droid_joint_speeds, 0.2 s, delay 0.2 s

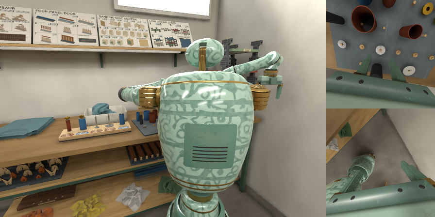R joints 112 -20 63 124 10 140 15, 319 -419 267, 0 0 -100, 0 -100 0, 110. L joints 94 44 -77 104 -137 123 42, 508 208 110, 0 0 -100, 43 -90 0, 50. Torso joints 247. Base. Camera -638 124 445, 96 7 -26, 7 -100 -1

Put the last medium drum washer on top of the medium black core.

[0.00, 0.00, 0.00, 0.00, 0.00, 0.00, 0.00, 0.00, -0.25, 0.01, -0.02, -0.04, -0.09, -0.25, 0.07, 0.55, 0.000, 0.000, 0.000, 0.00]
